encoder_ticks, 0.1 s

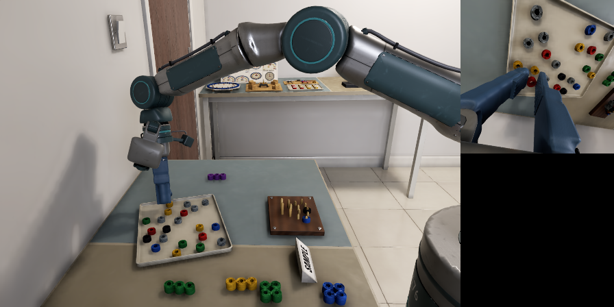R joints 12 58 55 13 75 -37, 722 -92 46, -9 23 -97, -34 91 25, 17. Torso joints 72. Base. Camera 426 544 432, 19 -91 -38, -98 -19 -3
2184,2708,2674,2191,2904,1629,17,72,0,0,2048

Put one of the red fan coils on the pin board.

2203,2608,2847,2188,2843,1569,13,72,0,0,2048
